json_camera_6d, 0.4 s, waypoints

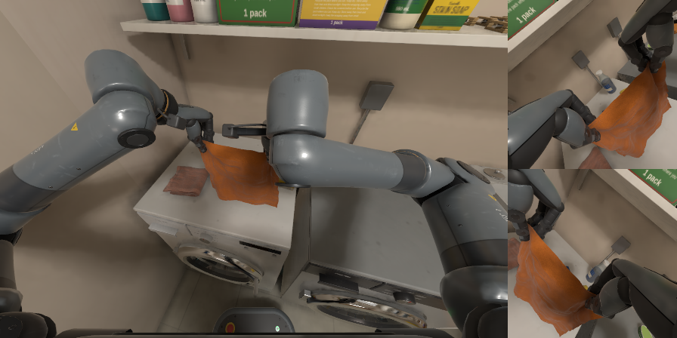R 40 -33 428, 0 64 77, 4 -77 64, 0, tips 16 40 123, 24 49 125, 6 49 125, -13 48 121. L -129 -63 452, 3 65 76, -46 68 -57, 0, tips 16 -38 124, 24 -52 125, 6 -51 125, -13 -47 121. Base. Head 0 46. Camera 1416, 0 -70 -72
{"right": {"position": [0.040, -0.033, 0.428], "rotation": [-0.999, -0.031, 0.022, 0.038, -0.768, 0.639], "gripper": 0.000, "thumb": [0.016, 0.040, 0.123], "index": [0.024, 0.049, 0.125], "middle": [0.006, 0.049, 0.125], "ring": [-0.013, 0.048, 0.121]}, "left": {"position": [-0.129, -0.063, 0.452], "rotation": [0.889, 0.328, -0.320, -0.457, 0.682, -0.571], "gripper": 0.000, "thumb": [0.016, -0.038, 0.124], "index": [0.024, -0.052, 0.125], "middle": [0.006, -0.051, 0.125], "ring": [-0.013, -0.047, 0.121]}, "base": [0.000, 0.000, 0.000], "head": [-0.001, 0.801]}

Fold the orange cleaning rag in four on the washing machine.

{"right": {"position": [0.029, -0.014, 0.430], "rotation": [-0.999, -0.031, 0.024, 0.038, -0.743, 0.668], "gripper": 0.000, "thumb": [0.020, 0.066, 0.111], "index": [0.023, 0.033, 0.117], "middle": [0.006, 0.040, 0.121], "ring": [-0.013, 0.049, 0.121]}, "left": {"position": [-0.142, -0.039, 0.449], "rotation": [0.872, 0.349, -0.342, -0.488, 0.647, -0.586], "gripper": 0.000, "thumb": [0.021, -0.068, 0.111], "index": [0.022, -0.033, 0.116], "middle": [0.006, -0.042, 0.120], "ring": [-0.013, -0.048, 0.121]}, "base": [0.000, 0.000, 0.000], "head": [-0.001, 0.801]}
